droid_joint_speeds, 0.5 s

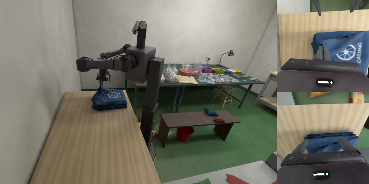R joints 88 29 -106 81 -71 11 10, 511 -125 173, -11 13 -99, -75 -67 0, 108. L joints 84 30 -99 113 -65 -25 111, 450 15 208, 31 -20 -93, -81 -56 -15, 3. Torso joints 851. Base. Camera -385 1122 852, 31 -83 -46, -91 -39 9

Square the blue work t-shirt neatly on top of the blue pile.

[0.00, 0.00, 0.00, 0.00, 0.00, 0.00, 0.00, 0.02, -0.06, -0.32, -0.01, -0.68, -0.04, 0.32, -0.28, 0.95, 0.000, 0.000, 0.000, 0.000]
